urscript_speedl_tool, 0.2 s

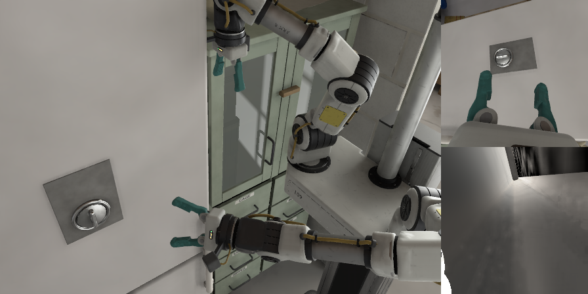R 24 434 773, 0 100 0, -56 0 83, 72. L -79 601 487, -96 6 27, 6 -90 44, 72. Camera 2010, 1 64 77, 100 -1 0

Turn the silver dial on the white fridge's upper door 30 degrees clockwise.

speedl(in_tool([0.000, 0.000, 0.000, 0.00, 0.00, 0.00]), a=5) # right
rq_move(0) # right
speedl(in_tool([-0.030, -0.089, 0.216, -0.03, 0.24, -0.67]), a=5) # left
rq_move(0) # left
